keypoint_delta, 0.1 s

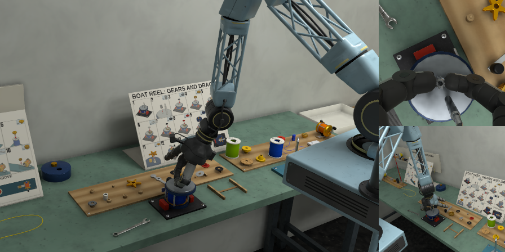R 13 836 1466, -43 90 3, -8 -7 99, 8, tips 0 -19 158, 30 116 165, 0 13 161, -30 116 165. Base. Camera 926, 3 40 92, 100 -7 0

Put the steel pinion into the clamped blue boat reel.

R500508500499499508501500492t500503499i500500500m500496498r500500500 B500500500
